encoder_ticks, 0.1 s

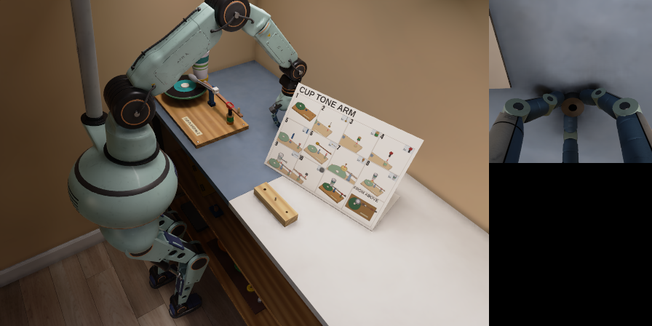R joints 4 42 89 0 40 -76, 535 -40 836, 0 -1 -100, 31 95 -1, 24, tips 0 -17 147, 19 11 147, -18 10 147. Torso joints 272. Base. Camera -249 -906 1716, 41 60 -69, 84 -55 3
2093,2529,3066,2051,2508,1182,24,0,-17,147,19,11,147,-18,10,147,272,0,0,2048

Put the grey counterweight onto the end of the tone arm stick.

2093,2530,3066,2052,2507,1181,6,0,-7,142,6,3,140,-6,4,140,271,0,0,2048
